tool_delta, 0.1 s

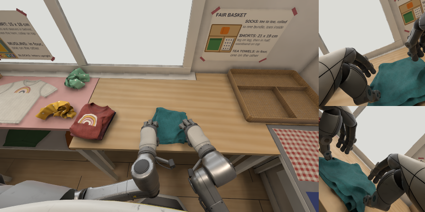R 119 591 308, -11 82 56, -34 -56 76, 40, tips 14 23 134, 25 79 135, 6 79 135, -11 78 131. L -15 592 310, 17 83 53, 18 51 -84, 41, tips 14 -22 134, 25 -79 135, 7 -80 135, -12 -80 131. Base. Head 9 52. Camera 1496, 0 78 62, 100 0 0

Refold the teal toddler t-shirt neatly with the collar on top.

R494489491500498502502t500499500i500501500m500501500r500503500 L498512488501499499500t500500500i500500500m500500500 B500500500
